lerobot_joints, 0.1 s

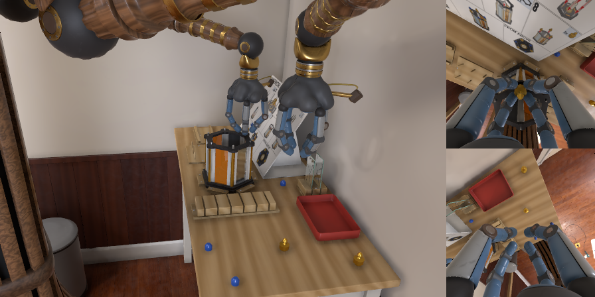R joints 70 107 -104 126 96 -68 -116, 535 -350 298, 0 0 -100, -98 20 1, 29, tips 0 -24 179, 24 0 179, 0 24 179, -24 0 179. L joints 24 83 -101 92 83 -79 -153, 685 18 182, -1 0 -100, 74 -68 0, 26, tips 0 23 178, 23 0 179, 1 -23 179, -23 0 179. Torso joints 410. Camera -122 -893 694, 55 71 -44, 80 -60 3
{"right_j1.pos": 70.0, "right_j2.pos": 107.3, "right_j3.pos": -104.4, "right_j4.pos": 126.3, "right_j5.pos": 96.2, "right_j6.pos": -68.4, "right_j7.pos": -115.8, "right_grip.pos": 15, "right_thumb_x.pos": 0.0, "right_thumb_y.pos": -23.9, "right_thumb_z.pos": 178.8, "right_index_x.pos": 24.0, "right_index_y.pos": -0.1, "right_index_z.pos": 178.6, "right_middle_x.pos": 0.0, "right_middle_y.pos": 24.4, "right_middle_z.pos": 178.8, "right_ring_x.pos": -24.4, "right_ring_y.pos": -0.1, "right_ring_z.pos": 179.0, "left_j1.pos": 24.1, "left_j2.pos": 83.4, "left_j3.pos": -100.9, "left_j4.pos": 92.4, "left_j5.pos": 82.9, "left_j6.pos": -79.4, "left_j7.pos": -152.9, "left_grip.pos": 13, "left_thumb_x.pos": 0.0, "left_thumb_y.pos": 22.8, "left_thumb_z.pos": 178.4, "left_index_x.pos": 22.6, "left_index_y.pos": 0.2, "left_index_z.pos": 179.2, "left_middle_x.pos": 0.7, "left_middle_y.pos": -22.7, "left_middle_z.pos": 179.1, "left_ring_x.pos": -22.9, "left_ring_y.pos": -0.1, "left_ring_z.pos": 179.0, "t1.pos": 410.3}

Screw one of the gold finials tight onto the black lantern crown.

{"right_j1.pos": 70.1, "right_j2.pos": 107.3, "right_j3.pos": -104.3, "right_j4.pos": 126.3, "right_j5.pos": 96.2, "right_j6.pos": -68.4, "right_j7.pos": -115.7, "right_grip.pos": 15, "right_thumb_x.pos": 0.0, "right_thumb_y.pos": -24.4, "right_thumb_z.pos": 178.4, "right_index_x.pos": 23.8, "right_index_y.pos": -0.2, "right_index_z.pos": 178.6, "right_middle_x.pos": 0.0, "right_middle_y.pos": 24.6, "right_middle_z.pos": 178.9, "right_ring_x.pos": -25.1, "right_ring_y.pos": -0.2, "right_ring_z.pos": 178.3, "left_j1.pos": 24.5, "left_j2.pos": 82.7, "left_j3.pos": -100.0, "left_j4.pos": 92.9, "left_j5.pos": 82.0, "left_j6.pos": -79.9, "left_j7.pos": -132.3, "left_grip.pos": 18, "left_thumb_x.pos": 0.0, "left_thumb_y.pos": 27.2, "left_thumb_z.pos": 178.3, "left_index_x.pos": 28.6, "left_index_y.pos": 0.2, "left_index_z.pos": 178.2, "left_middle_x.pos": 0.4, "left_middle_y.pos": -26.9, "left_middle_z.pos": 178.9, "left_ring_x.pos": -27.3, "left_ring_y.pos": -0.2, "left_ring_z.pos": 179.1, "t1.pos": 410.1}
